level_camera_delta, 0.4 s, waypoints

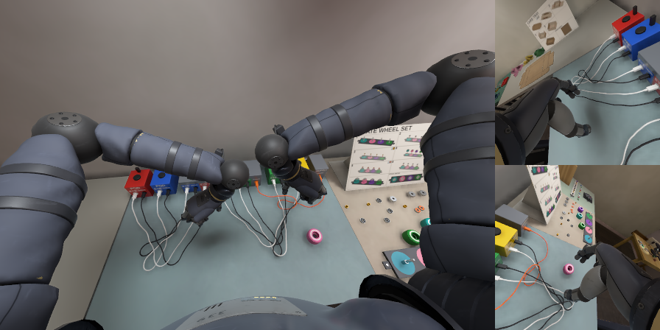R 159 443 261, 1 100 5, 99 0 -11, 70, tips 15 4 125, 24 89 126, 7 89 125, -10 41 66, -22 40 59. L -137 511 227, -1 100 4, 95 -1 32, 70, tips 15 -4 124, 24 -89 125, 6 -89 125, -10 -40 66, -21 -39 59. Base. Head -7 50. Camera 682, 0 77 64, 100 0 0

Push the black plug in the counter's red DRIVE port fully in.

done
